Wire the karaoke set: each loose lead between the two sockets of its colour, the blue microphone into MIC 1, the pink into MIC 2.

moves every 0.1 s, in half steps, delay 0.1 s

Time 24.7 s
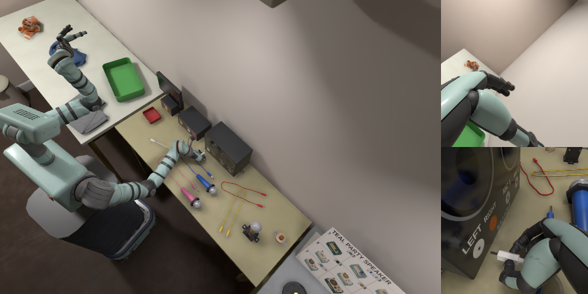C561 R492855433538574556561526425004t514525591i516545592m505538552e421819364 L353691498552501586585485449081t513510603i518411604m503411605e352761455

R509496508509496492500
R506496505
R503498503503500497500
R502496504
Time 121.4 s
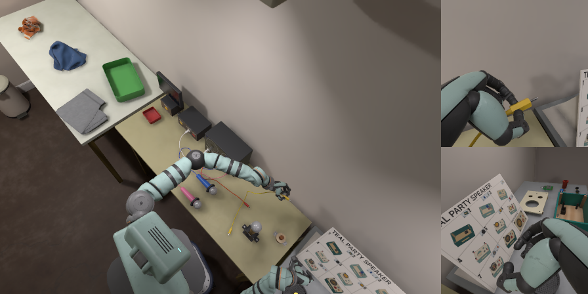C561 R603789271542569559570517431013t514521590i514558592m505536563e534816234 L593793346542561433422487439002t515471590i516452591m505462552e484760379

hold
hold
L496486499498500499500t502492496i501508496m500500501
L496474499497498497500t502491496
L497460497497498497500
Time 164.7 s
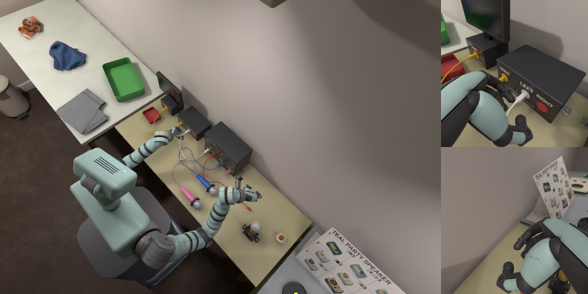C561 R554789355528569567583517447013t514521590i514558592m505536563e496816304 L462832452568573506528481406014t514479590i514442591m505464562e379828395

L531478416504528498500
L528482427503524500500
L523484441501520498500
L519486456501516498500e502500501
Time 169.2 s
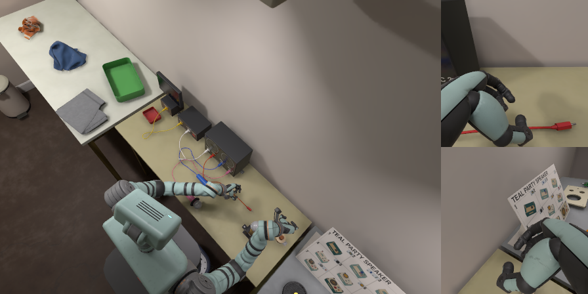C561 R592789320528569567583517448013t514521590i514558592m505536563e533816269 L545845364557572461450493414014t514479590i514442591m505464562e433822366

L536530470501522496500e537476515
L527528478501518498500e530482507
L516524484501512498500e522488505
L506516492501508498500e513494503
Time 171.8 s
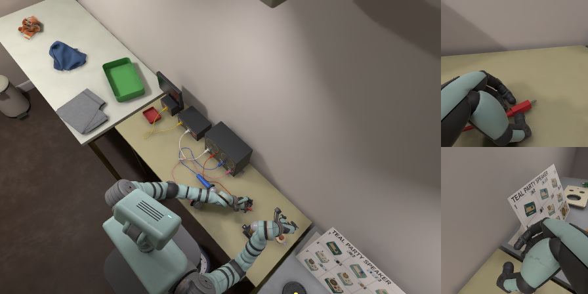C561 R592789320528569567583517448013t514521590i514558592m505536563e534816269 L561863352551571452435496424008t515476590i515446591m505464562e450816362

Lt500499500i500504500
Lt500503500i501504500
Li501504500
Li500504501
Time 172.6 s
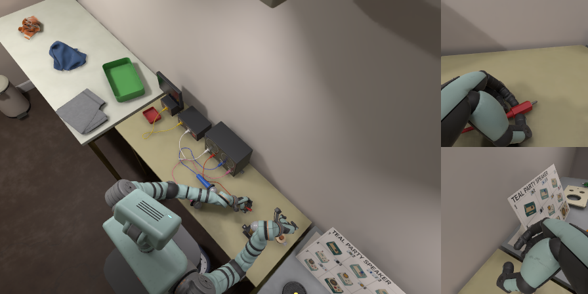C561 R592789320528569567583517448013t514521590i514558592m505536563e534816269 L561863352551571452435496424006t515478591i516454592m505464562e451816362

Lt500493498i500503497m500500498
Lt501490497i501506496m500500497
hold
Lt501491496i502508496m500500497
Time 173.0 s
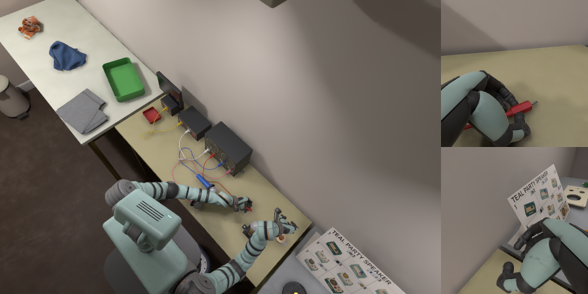C561 R592789320528569567583517448013t514521590i514558592m505536563e534816269 L561863352551571452435496424003t515475590i516454591m505463560e451816361

hold
Lm500500497
hold
hold
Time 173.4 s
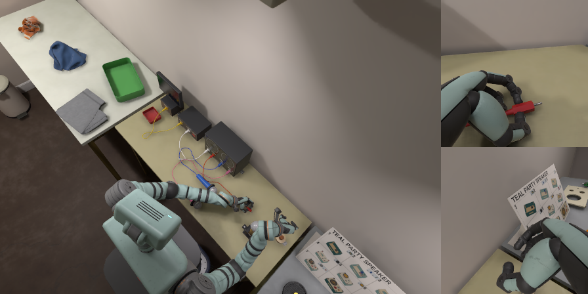C561 R592789320528569567583517448013t514521590i514558592m505536563e534816269 L561863352551571452435496424003t515475591i522455592m505462559e451816361

hold
hold
hold
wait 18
Lt501491496i495508496m500500497
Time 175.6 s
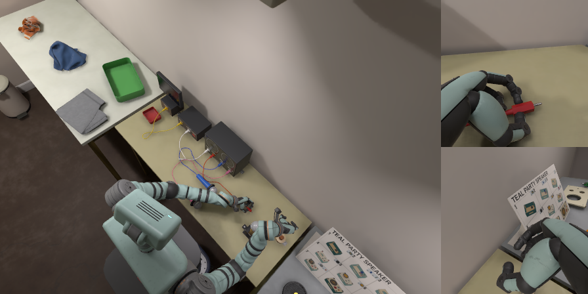C561 R592789320528569567583517448013t514521590i514558592m505536563e534816269 L561863352551571452435496424003t515475591i522455592m505462558e451816362

hold
hold
L497488500t501489495i500511493m500500498
L496474502500498500500t501484492i501515489m500500498
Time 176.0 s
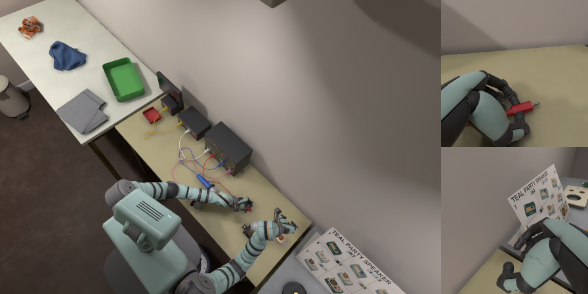C561 R592789320528569567583517448013t514521590i514558592m505536563e534816269 L561863352551571452435496424003t515474590i517455592m505462556e451816361

L496458502500492497500t501488494i502512492m500500498
L492446504501488498500t501492497i502508495m500500498e487506500
L479436516501484498500t501491497i502509495e478510505
L463430532503478497500m500501498e465518502
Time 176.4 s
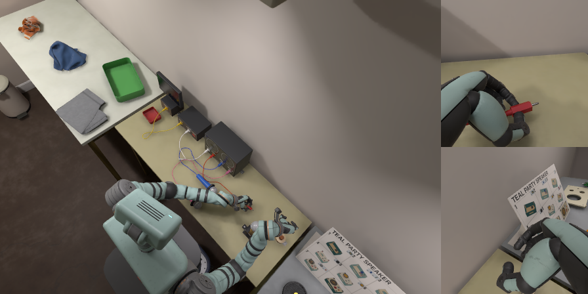C561 R592789320528569567583517448013t514521590i514558592m505536563e533816269 L560855352554571455439496421003t514474590i516455592m505461554e448817362

L450430544504476498500t502489495i501511493e459518508
L445430550504474498500t502488494i503512492e460516511
L439436556504472498500t502486493i503514491e459516505
L436444561504472498500t502485493i503515490e460516498
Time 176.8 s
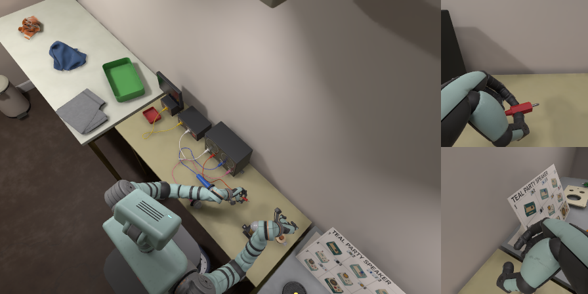C561 R592789320528569567583517448013t514521590i514558592m505536563e533816269 L549838363563571469457499410003t514474590i516455592m505462552e437822363

L432454565506472500500t503483492i504516489e459516496
L430464567506472500500t503483491e460514498
L428474570506472500500e459512499
L427482571504472501500i504516488e457510501
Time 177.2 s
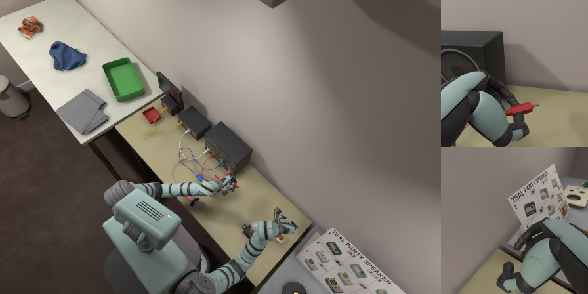C561 R592789320528569567583517448013t514521590i514558592m505536563e533816269 L536830376568572484474502403002t514474591i516455593m505462552e430825363

L428488573504472501500e457508501
L428492573506472500500e457506501
L427496574504472501500e458506504
L427500574504474501500e461504503
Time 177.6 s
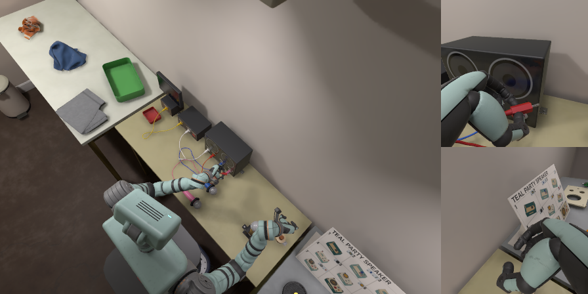C561 R592789320528569567583517448013t514521590i514558592m505536563e534816269 L520827393569572501495506400002t514474591i516455593m505462552e420826363

L428500573504474501500e463502503
L428498573504474501500e468498504
L430498574506472502500e469498505
L428500573506472502500e471496507
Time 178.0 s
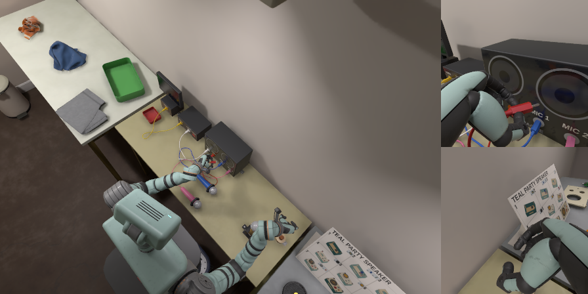C561 R592789320528569567583517448013t514521590i514558592m505536563e534816269 L504827410567572516514508401002t514474591i516455593m505462552e411827364

L429502571504472501500e474496506
L429506571503472503500e476496506
L431512573505472504500e481496507
L432518571505472504500e484496507
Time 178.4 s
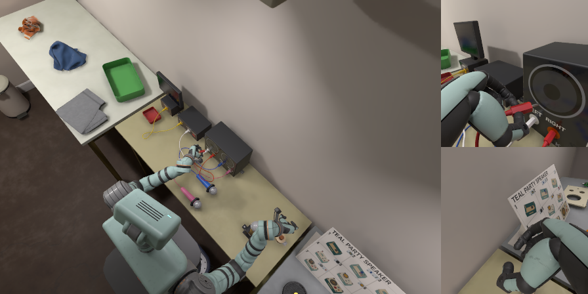C561 R592789320528569567583517448013t514521590i514558592m505536563e534816269 L486829429560572534537512408002t514474591i516455593m505462552e403826366

L435526568505472504500e486496507
L437536565505472504500e492496506
L444550560505472504500e499498504
L452562554503472503500e509498505
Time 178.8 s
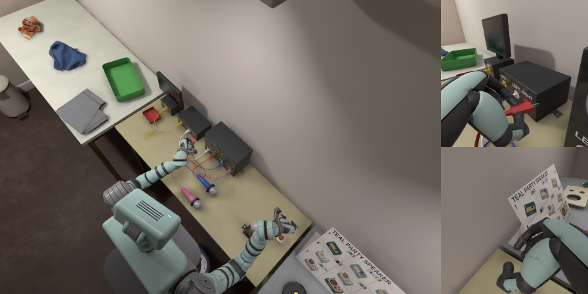C561 R592789321528569567583517448013t514521590i514558592m505536563e534816269 L472836445549573548555516418002t514474591i516455593m505462552e401825367

L463564547503474503500e519498505
L475558542503478503500e529498509
L492548535503480503500e540496515
L507536529503484503500
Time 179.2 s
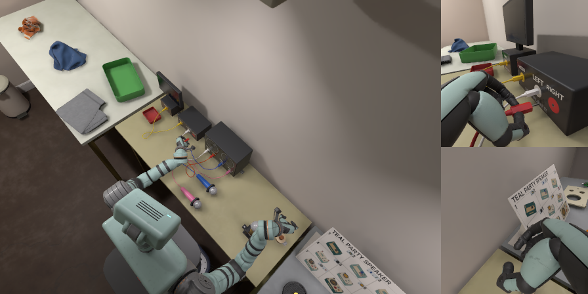C561 R592789321528569567583517448013t514521590i514558592m505536563e534816269 L464850457538572557569519430002t514474591i516455593m505462552e406824369

L515524523500488503500
L515512513499492502500
L509502505
Lt502487494i503513492
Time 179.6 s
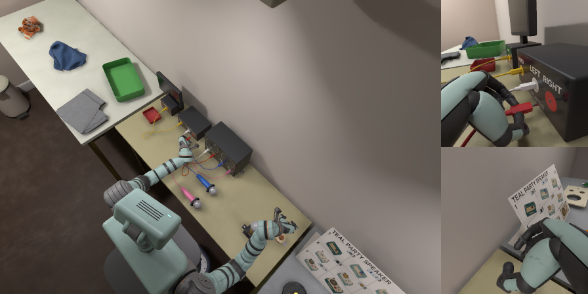C561 R592789321528569567583517448013t514521590i514558592m505536563e533816269 L467856461532573561574520436002t514474591i516455593m505462552e413823372

Lt501491497i502509495
hold
hold
L501494498504506498500t502491496
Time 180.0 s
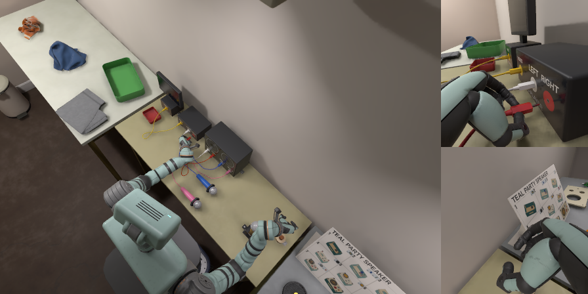C561 R592789320528569567583517448013t514521590i514558592m505536563e533816269 L467856461532573561574520436003t514474591i516455593m505462552e413823372

L506492500507510495500
L506490500507512495500
L503490500505512497500
L501494498503508497500
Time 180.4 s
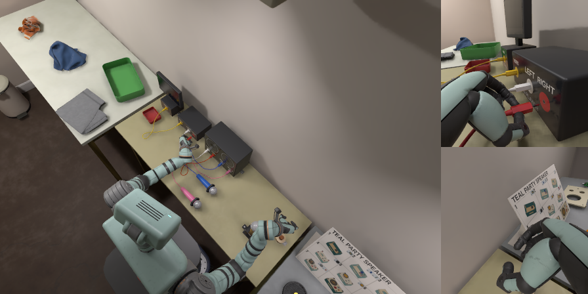C561 R592789321528569567583517448013t514521590i514558592m505536563e533816269 L468855462538570561571521432003t514474591i516455593m505462552e411823372

hold
hold
L502494501
L505494504
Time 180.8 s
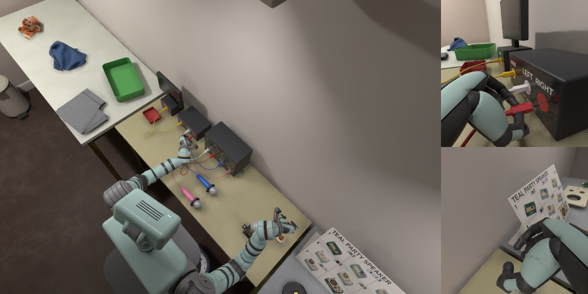C561 R592789321528569567583517448013t514521590i514558592m505536563e533816269 L468854462541568560569521430003t514474591i516455593m505462552e409823372

L505496504
L503496503
L503496503
L503496503
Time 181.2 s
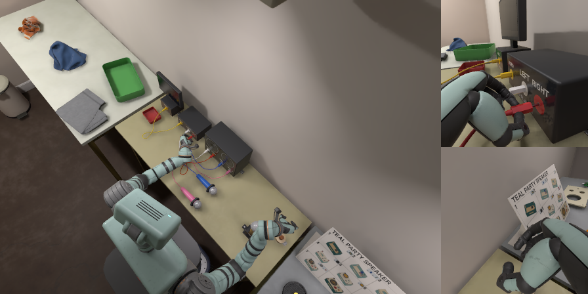C561 R592789321528569567583517448013t514521590i514558592m505536563e534816269 L470854463541568560569521430003t514474591i516455593m505462552e410822373

L505496504
L505496504
Lt502490495i502511493
Lt502488495i502512492
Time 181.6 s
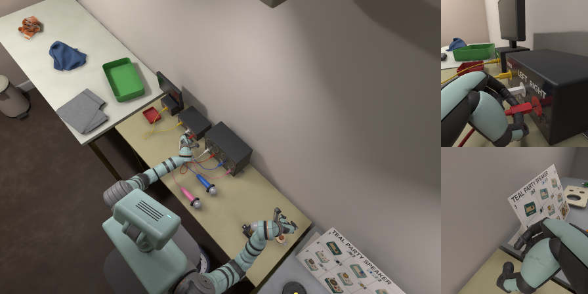C561 R592789320528569567583517448013t514521590i514558592m505536563e533816269 L470854464541568560569521430003t513474591i516455593m505462552e411822374

Lt503486494i503513491
Lt503485493i503515490
L503498500t503481490i503518487
L506498502t504478487i505520483
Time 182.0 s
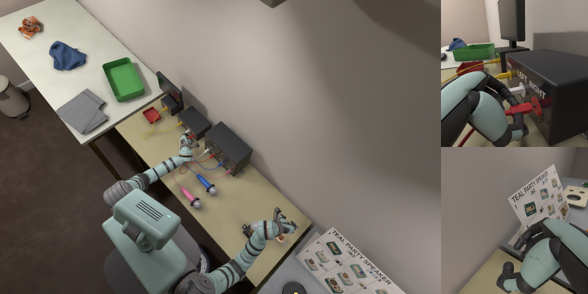C561 R592789321528569567583517448013t514521590i514558592m505536563e534816269 L470854464541568560569521430002t513474591i516455593m505462552e411822374

L510498503
L510498503i505521483
L510496503
L513496506
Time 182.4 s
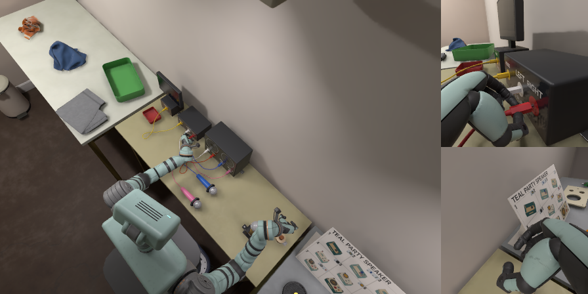C561 R592789320528569567584517448013t514521590i514558592m505536563e534816269 L471854464541568561569521430002t513473591i515455593m505462552e413821374

L515498507
L515498507
L515498507
L516496506
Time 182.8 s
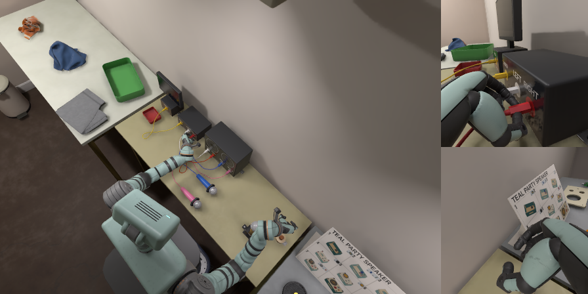C561 R592789320528569567584517448013t514521590i514558592m505536563e534816269 L472854465541568561569521431002t512473590i515454593m505462552e414821375

L518498507
hold
hold
hold
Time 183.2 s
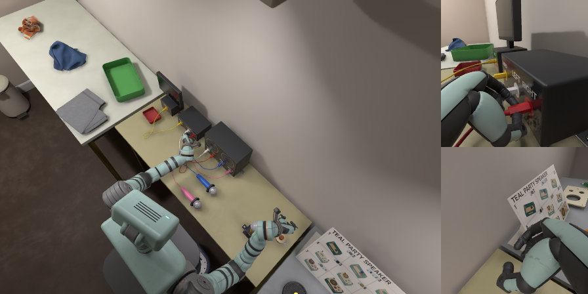C561 R591789320528568567584517448013t514521590i514558592m505536563e534816269 L472854465540568561569521431002t512473590i515454593m505462552e415821375

L509496502
L503496497
L500498494
L498498493
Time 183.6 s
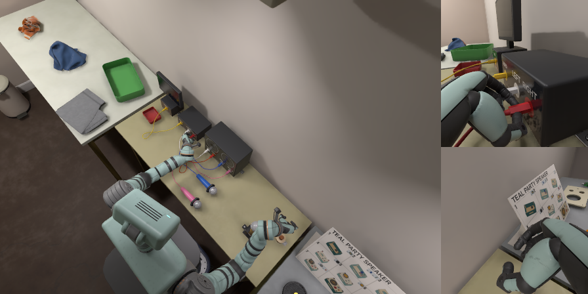C561 R592789321528569567583517448013t514521590i514558592m505536563e534816269 L472854465541568561569521430002t512473590i515454593m505462552e414821375

L498496493
hold
Lt504478486i505522481
hold
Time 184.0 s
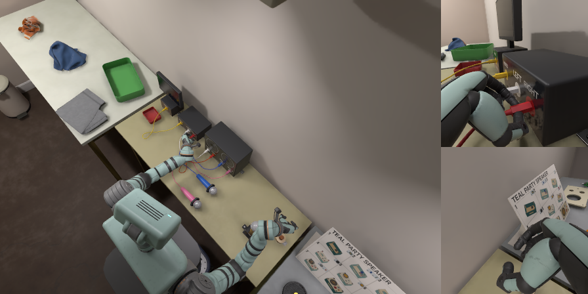C561 R592789321528569567583517448013t514521590i514558592m505536563e534816269 L472854465541568560569521430002t514473591i515454593m505462552e413821374

hold
hold
L501496498502500501500t503480488i504519484m500500501
L504496501t502489494i502508492m500501505
L504494501t500501499i499493497m500501507
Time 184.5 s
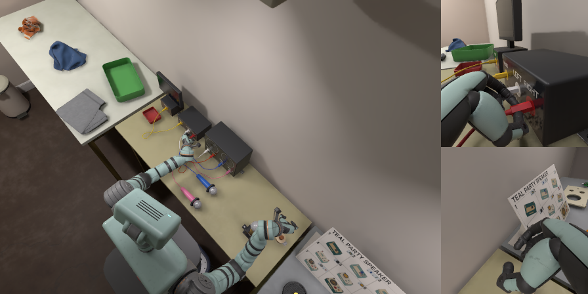C561 R592789321528569567583517448013t514521590i514558592m505536563e533816269 L472854465540568561569521431002t514473591i516454593m505463553e414821374

L503492500t500506501i498488499m500500507
L498488499t501508502i499488500m500500507
L497488497t501507501m500500506e492496506
L497490497t501502500i500497500m500500503e495496506
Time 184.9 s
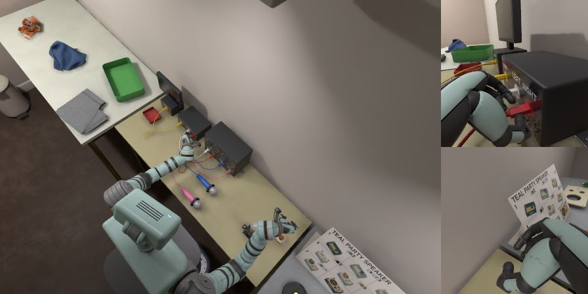C561 R592789321528569567583517448013t514521590i514558592m505536563e534816269 L472853465540568561569521430013t514478591i514443592m505463561e414821374

Lt500500499i500500499
Li500501500
hold
L498494499
L497486497
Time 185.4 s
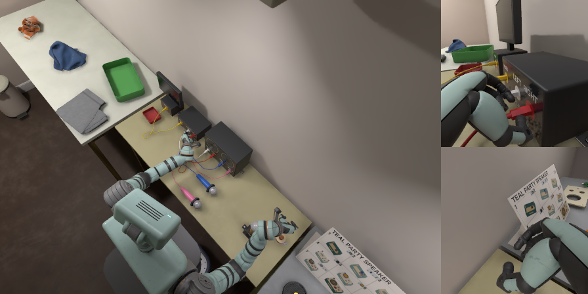C561 R592789320528569567583517448013t514521590i514558592m505536563e533816269 L472853465540568561569521430014t514479591i514442592m505463563e413821375

L495474496
L492460491
L486448486
L474440475
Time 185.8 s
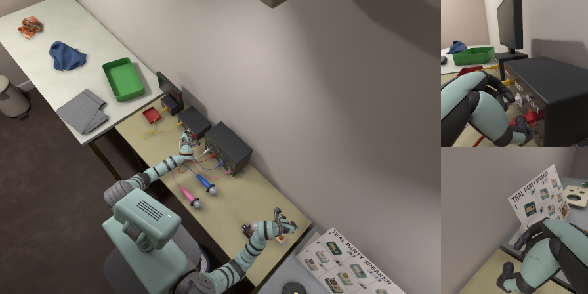C561 R592789321528569567583517448013t514521590i514558592m505536563e533816269 L471848464540568561569521430014t514479590i514442592m505463563e411821374

L461436462t499503500i499497500e459510481
L449436452t499508500i499492499
L445436448t499512502i499486502
L446442449t499514506i499485507
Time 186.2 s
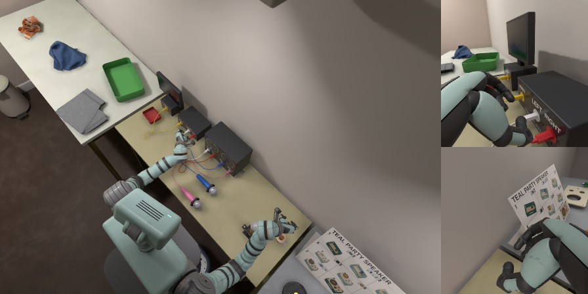C561 R592789321528569567583517448013t514521590i514558592m505536563e533816269 L463834456541568561568521430018t514482591i514439592m505463563e403824369

L451450453e462506471
L457460461e467504477
L466468469t500503502e477504481
L475476477
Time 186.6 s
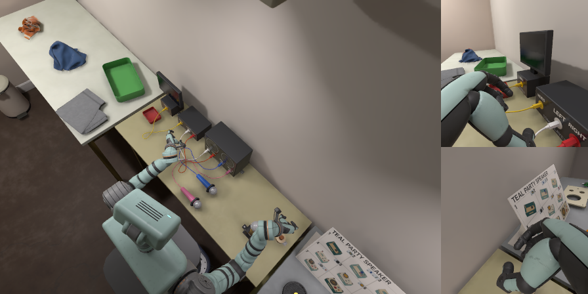C561 R592789320528569567583517448013t514521590i514558592m505536563e534816269 L452823446541568561568521430039t513495596i513424598m505463563e394826362

L484482484
L492490491
hold
L498496499
